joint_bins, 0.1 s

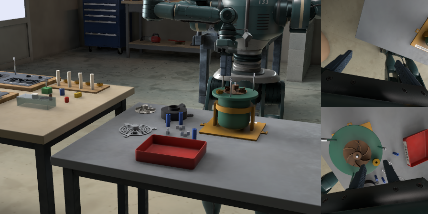R joints 96 27 -94 113 -98 85 9, 423 -51 230, 22 2 -98, 95 -23 21, 44. L joints 18 110 -7 128 112 -87 33, 299 373 310, 0 0 -100, 0 -100 0, 110. Torso joints 425. Base. Camera 2080 114 599, -93 -23 -29, -24 97 0

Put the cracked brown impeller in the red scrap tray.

127 124 129 134 119 131 169 102 128 128 128 128 128 128 128 255 128 128 128 128
